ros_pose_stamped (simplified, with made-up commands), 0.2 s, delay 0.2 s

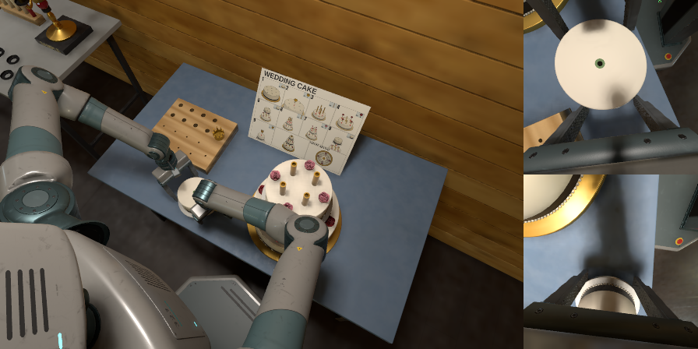R 357 263 22, 0 20 -98, -100 1 0, 102. L 353 401 25, -1 -21 -98, -100 0 1, 101. Base. Camera 231 -172 1116, 30 33 -90, 69 -72 -3
right_pose: {position: {x: 0.3571, y: 0.2625, z: 0.0223}, orientation: {x: -0.701, y: 0.707, z: 0.069, w: 0.072}}
right_gripper: {position: 0.1015}
left_pose: {position: {x: 0.3531, y: 0.4008, z: 0.0246}, orientation: {x: 0.702, y: -0.704, z: 0.071, w: 0.077}}
left_gripper: {position: 0.1011}
base: {forward: 0.0000, left: 0.0000, turn_left: 0.000}

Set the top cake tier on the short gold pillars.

right_pose: {position: {x: 0.3593, y: 0.2635, z: 0.0819}, orientation: {x: -0.683, y: 0.682, z: 0.184, w: 0.187}}
right_gripper: {position: 0.1000}
left_pose: {position: {x: 0.3586, y: 0.3849, z: 0.0809}, orientation: {x: 0.683, y: -0.682, z: 0.184, w: 0.187}}
left_gripper: {position: 0.0996}
base: {forward: 0.0000, left: -0.0002, turn_left: 0.000}
